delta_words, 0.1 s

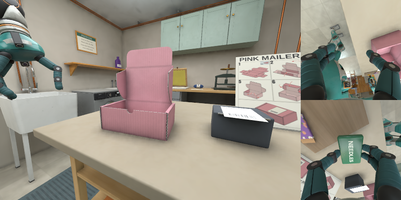R 477 58 43, -11 99 11, -79 -2 -61, 50, tips 0 -33 145, 12 34 147, -12 33 147. L -307 20 296, 38 91 -17, 68 -14 72, 77, tips 0 48 145, 12 -46 147, -12 -47 146. Base. Head 26 10. Camera 159, 0 17 98, 100 0 0

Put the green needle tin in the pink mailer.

R left 42 up 13 away 24 cw 9 tipleft 1 close 14t500516496i500487498m500486497 L right 0 open 1t500500500i500500500m500500500 B500500500
